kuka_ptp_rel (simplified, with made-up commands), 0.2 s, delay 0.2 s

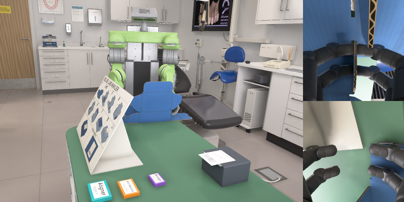R joints -1 9 69 38 32 -104 -145, 694 -187 764, 49 0 -87, -87 1 -49, 44, tips 18 -30 131, 18 30 131, -18 30 131, -18 -30 131. L joints -13 7 63 56 45 -137 -20, 610 103 766, 32 4 -94, -14 99 0, 0, tips 18 9 130, 18 -5 130, -18 -5 130, -18 9 129. Torso joints 463. Base. Camera 1882 -157 1216, -96 12 -27, 11 99 3

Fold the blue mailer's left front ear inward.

R: GRIP(46.3)
L: PTP_REL {A1 -0.05, A2 -0.10, A3 0.15, A4 0.00, A5 0.04, A6 -0.09, A7 0.09}
